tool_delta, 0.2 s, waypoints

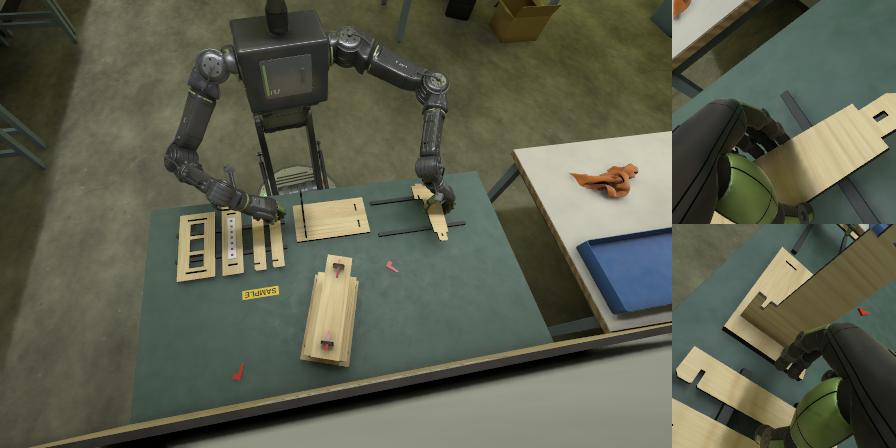R -194 954 503, -1 100 0, 99 1 17, 54, tips 15 12 124, 24 81 125, 6 82 125, -10 40 67, -22 39 60. L 400 980 554, -11 98 -16, -99 -12 -6, 58, tips 16 -10 124, 21 -83 126, 4 -84 125, -13 -85 122, -28 -81 109. Base. Camera 1050, 4 89 45, 100 -4 0

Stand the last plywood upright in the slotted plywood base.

R500500500500500500501t500500500i500500500m500500500r500500500l500500500 L515539491485504511485t500489499i500506500m500504499r500502500l500500500 B500500500
